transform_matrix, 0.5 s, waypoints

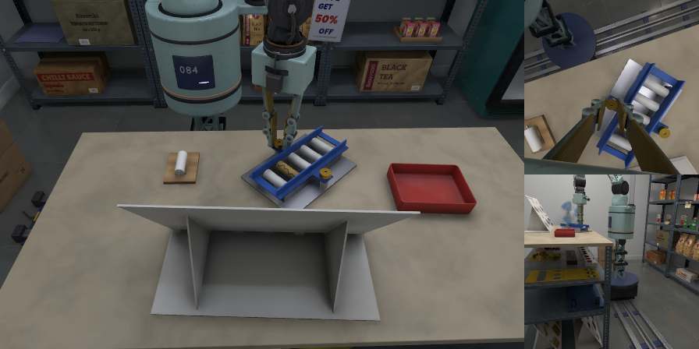R 476 253 917, 1 0 -100, 44 90 0, 26. Base. Camera 1178 183 1495, -70 3 -71, 3 100 1
matrix: -0.897 0.442 0.008 0.476 0.442 0.897 -0.003 0.253 -0.009 0.001 -1.000 0.917; gripper: 0.026
base: 0.000 0.000 0.000

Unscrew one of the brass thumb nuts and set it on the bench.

matrix: -0.962 -0.273 0.008 0.476 -0.273 0.962 0.000 0.254 -0.008 -0.002 -1.000 0.918; gripper: 0.017
